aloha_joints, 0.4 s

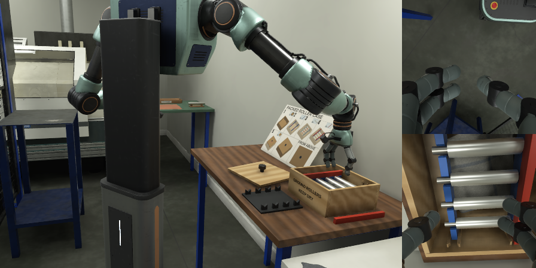R joints -8 54 88 50 -78 -51, 399 -542 143, 6 -6 -100, 64 77 0, 67, tips 0 -42 146, 12 45 146, -12 40 147. L joints -21 21 123 20 -100 12, 302 299 137, 0 0 -100, -100 0 0, 18, tips 0 18 145, 12 -17 147, -12 -17 147. Torso joints 935. Base. Camera -788 -681 525, 82 51 -24, 54 -84 3
[-0.371, 0.368, 2.149, 0.349, -1.739, 0.203, 0.14, 0.000, 0.018, 0.145, 0.012, -0.017, 0.147, -0.012, -0.017, 0.147, -0.131, 0.935, 1.540, 0.881, -1.355, -0.894, 0.53, 0.000, -0.042, 0.146, 0.012, 0.045, 0.146, -0.012, 0.040, 0.147, 0.935, 0.000, 0.000, 0.000]

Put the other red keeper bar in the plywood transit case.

[-0.370, 0.366, 2.148, 0.346, -1.741, 0.202, 0.14, 0.000, 0.017, 0.145, 0.012, -0.017, 0.147, -0.012, -0.017, 0.147, -0.252, 1.141, 1.298, 1.229, -1.260, -1.113, 0.52, 0.000, -0.042, 0.146, 0.012, 0.041, 0.147, -0.012, 0.041, 0.147, 0.935, 0.000, 0.000, 0.000]
